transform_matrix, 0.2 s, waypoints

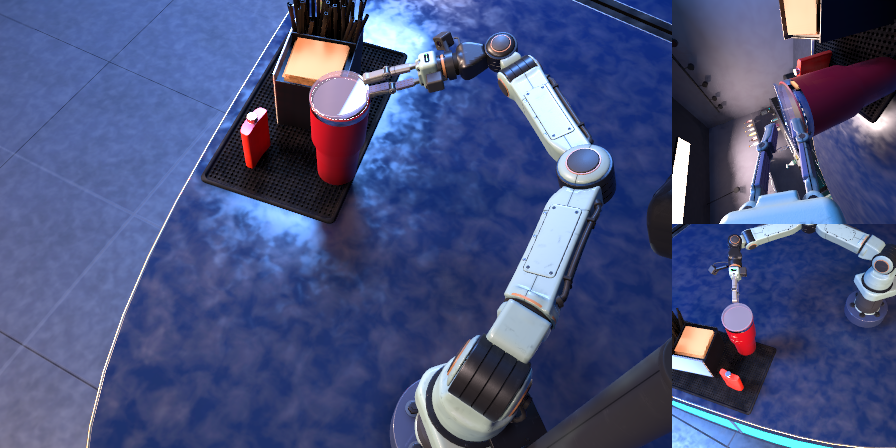R -43 -512 1289, 91 -25 -33, -32 8 -95, 18. Camera 245 156 2028, -17 -50 -85, -96 29 2
matrix: -0.262 -0.315 0.912 -0.043 -0.965 0.080 -0.250 -0.512 0.005 -0.946 -0.325 1.289; gripper: 0.018

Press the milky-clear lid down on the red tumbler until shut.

matrix: -0.262 -0.430 0.864 -0.040 -0.965 0.112 -0.237 -0.513 0.005 -0.896 -0.444 1.289
